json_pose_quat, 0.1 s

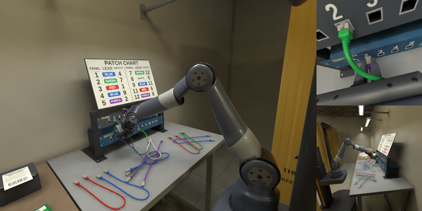R 688 147 941, 70 2 -71, 1 -100 -2, 11. Base. Camera -25 585 1298, 66 -71 -22, -74 -68 -3
{"arm": {"position": [0.688, 0.147, 0.941], "rotation": [0.011, -0.925, -0.003, -0.380], "gripper": 0.011}, "base": [0.000, 0.000, 0.000]}

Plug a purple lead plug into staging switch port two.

{"arm": {"position": [0.692, 0.148, 0.943], "rotation": [0.005, -0.927, 0.001, -0.375], "gripper": 0.000}}
